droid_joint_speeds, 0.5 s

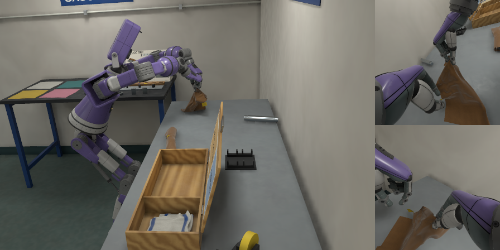R joints 144 23 -104 93 -96 53 -110, 586 47 1036, -6 27 -96, 98 19 0, 0, tips 14 43 126, 16 54 126, 7 45 63, -10 43 56. L joints 135 54 -92 96 100 -62 7, 569 168 1034, -5 -7 -100, -79 61 0, 5, tips 15 -33 125, 15 -61 125, 6 -44 75, -10 -41 66. Torso joints 365. Base. Camera 795 -2041 1628, -12 92 -37, 99 11 -6

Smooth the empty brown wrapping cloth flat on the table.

[0.06, 0.01, 0.01, 0.02, 0.04, 0.06, 0.00, 1.00, 0.000, 0.000, 0.000, 0.000, 0.000, 0.000, 0.000, 0.000, 0.000, 0.000, 0.000, 0.000, 0.04, 0.01, 0.01, 0.02, -0.03, -0.04, 0.11, 0.96, 0.000, 0.000, 0.000, 0.000, 0.000, 0.000, 0.000, 0.000, 0.000, 0.000, 0.000, 0.000, 0.000, 0.000, 0.000, 0.000]
